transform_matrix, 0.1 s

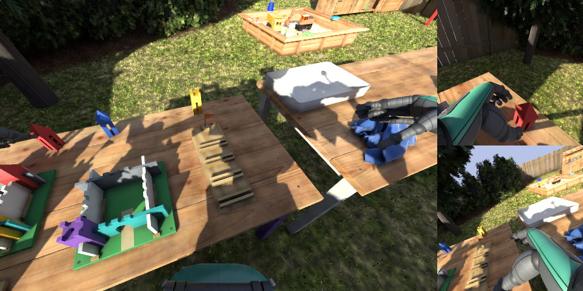R 416 -337 300, 14 81 -57, 98 -18 -1, 96, tips 15 -12 123, 21 106 124, 4 106 125, -13 107 122, -28 104 102. L 554 692 121, 64 -10 -76, -16 -99 0, 62, tips 15 -8 125, 21 -85 126, 5 -86 125, -13 -86 122, -27 -88 109. Base. Head 0 41. Camera 147 0 549, 64 0 -77, 0 -100 0
right matrix: 0.106 0.984 0.141 0.416 0.564 -0.177 0.807 -0.337 0.819 -0.006 -0.574 0.300; gripper: 0.096; thumb: 0.015 -0.012 0.123; index: 0.021 0.106 0.124; middle: 0.004 0.106 0.125; ring: -0.013 0.107 0.122; little: -0.028 0.104 0.102
left matrix: 0.755 -0.156 0.637 0.554 -0.121 -0.988 -0.099 0.692 0.645 -0.003 -0.764 0.121; gripper: 0.062; thumb: 0.015 -0.008 0.125; index: 0.021 -0.085 0.126; middle: 0.005 -0.086 0.125; ring: -0.013 -0.086 0.122; little: -0.027 -0.088 0.109
base: 0.000 0.000 0.000
head: -0.001 0.723

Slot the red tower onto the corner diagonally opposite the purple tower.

right matrix: 0.107 0.984 0.141 0.416 0.564 -0.177 0.807 -0.337 0.819 -0.007 -0.574 0.300
left matrix: 0.755 -0.156 0.637 0.562 -0.121 -0.988 -0.099 0.693 0.645 -0.003 -0.764 0.109
